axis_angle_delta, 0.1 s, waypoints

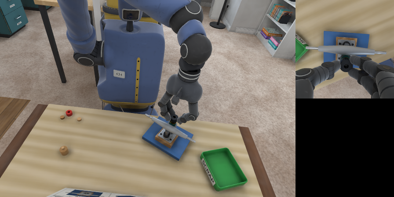R 573 198 136, -1 -1 -100, -54 -84 1, 17, tips 0 -20 176, 15 20 178, -15 19 178. Camera 1000 58 625, -72 6 -69, 0 100 8

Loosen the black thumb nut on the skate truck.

position: -0.2 0.0 0.0; rotation: 0.01 0.01 1.00 48.7; gripper: 0.3; thumb: 0.0 1.0 -0.4; index: 0.0 -0.9 -0.3; middle: 0.0 -0.8 -0.3
